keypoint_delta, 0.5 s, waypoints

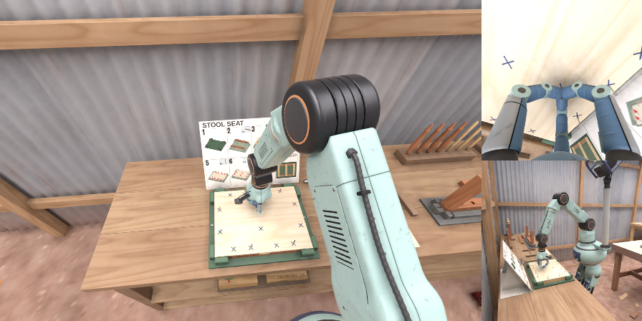R 65 730 418, 0 100 -1, -8 1 100, 0, tips 0 -5 132, 5 3 133, -6 4 133. Base. Head -5 48. Camera 1564, 0 74 67, 100 0 0

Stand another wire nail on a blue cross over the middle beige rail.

R500514499502499480499499520t500517484i475488474m525485471 B500500500 E499500
